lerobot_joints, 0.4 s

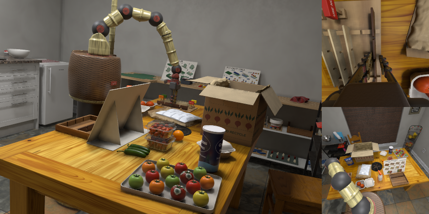R joints -43 49 36 70 -1 24 35, 479 410 820, 0 -1 -100, 15 -99 1, 24. Torso joints 409. Base. Camera 1622 -1582 1302, -52 83 -22, 83 55 11
{"j1.pos": -42.5, "j2.pos": 49.4, "j3.pos": 36.1, "j4.pos": 70.3, "j5.pos": -0.9, "j6.pos": 24.4, "j7.pos": 34.7, "grip.pos": 18, "t1.pos": 408.6, "forward.pos": 0.0, "left.pos": 0.0, "turn_left.pos": 0.0}

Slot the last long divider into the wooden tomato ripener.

{"j1.pos": -42.5, "j2.pos": 49.4, "j3.pos": 36.1, "j4.pos": 70.3, "j5.pos": -0.9, "j6.pos": 24.4, "j7.pos": 34.7, "grip.pos": 0, "t1.pos": 408.5, "forward.pos": 0.0, "left.pos": 0.2, "turn_left.pos": 0.0}
